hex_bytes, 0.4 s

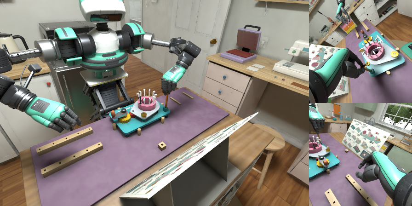R -254 379 412, 36 88 30, 88 -21 -43, 3, tips 15 34 124, 16 60 125, 6 43 74, -10 40 66, -21 39 59. L 78 397 662, -3 100 -1, 77 3 64, 0, tips 15 -38 124, 16 -56 125, 7 -45 63, -10 -43 56, -22 -42 51. Base. Camera 558, 2 57 82, 100 -4 0

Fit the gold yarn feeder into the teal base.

800800800800800800F8B8008008008008008008008008008008008008008008008038008447EC81480BFFF800800800800800800800800800800800800800800800800800800
